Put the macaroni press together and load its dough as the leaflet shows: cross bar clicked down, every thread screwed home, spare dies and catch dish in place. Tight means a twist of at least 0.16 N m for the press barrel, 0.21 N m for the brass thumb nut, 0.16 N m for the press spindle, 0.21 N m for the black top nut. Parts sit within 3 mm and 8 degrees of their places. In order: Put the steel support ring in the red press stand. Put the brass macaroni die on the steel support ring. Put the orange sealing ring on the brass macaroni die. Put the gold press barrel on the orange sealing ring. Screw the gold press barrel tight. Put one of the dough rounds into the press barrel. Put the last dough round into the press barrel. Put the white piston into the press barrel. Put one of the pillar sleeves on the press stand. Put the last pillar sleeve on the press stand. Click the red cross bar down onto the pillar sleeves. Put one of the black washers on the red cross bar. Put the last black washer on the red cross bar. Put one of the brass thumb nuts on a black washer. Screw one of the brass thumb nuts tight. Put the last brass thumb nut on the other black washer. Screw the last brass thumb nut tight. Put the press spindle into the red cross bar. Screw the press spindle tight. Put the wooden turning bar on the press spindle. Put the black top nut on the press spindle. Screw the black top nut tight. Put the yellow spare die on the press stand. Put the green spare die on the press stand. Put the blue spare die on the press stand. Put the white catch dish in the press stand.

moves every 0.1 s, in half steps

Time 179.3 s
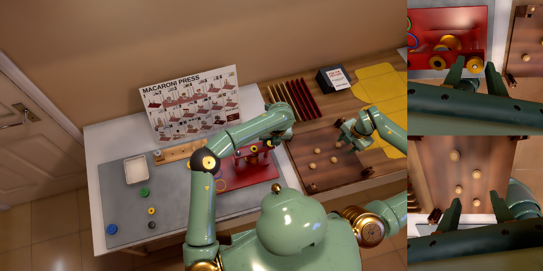C565 R621767363500600500547500412050e672724312 L546759362500600499599500511037e487700321

L500500500500394500500e500500500
L499500499500394500500
L499498499500394500500
L501498499500400500480
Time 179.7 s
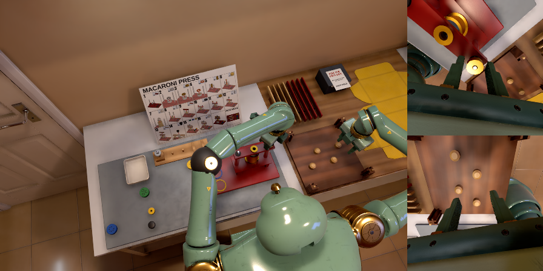C565 R621767363500600500547500412050e672724312 L546759362500600499560501580037e488697320

L501498499500432500500
L501498499500470500500
L500498500500496500500
L500498500500518500500
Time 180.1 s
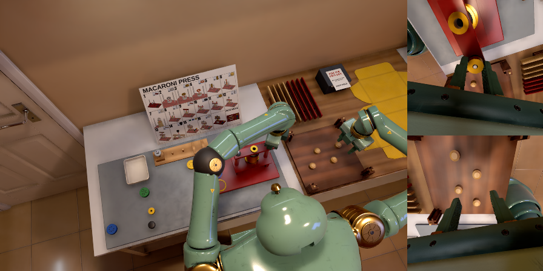C565 R621767363500600500547500412050e672724312 L546759361500600499532501595025e490694319

L500498500500556500500
L500498500500590500500
L500500500500606500500
L500500500500608500500
